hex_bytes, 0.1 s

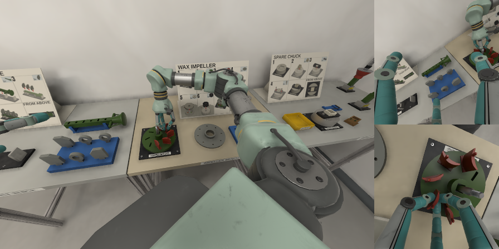R -109 462 432, 4 96 -29, -100 5 3, 6, tips 0 -13 147, 8 6 146, -9 6 145. L -375 169 179, -3 40 92, 100 0 4, 142, tips 0 82 147, 71 -41 147, -71 -41 147. Base. Head -40 46. Camera 518, 0 72 70, 100 0 0

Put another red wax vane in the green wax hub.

80D7FB7D4800800800EB38007E87FC81480C8017EC809801800800800800800800000800800800800800800800800800800800800800800
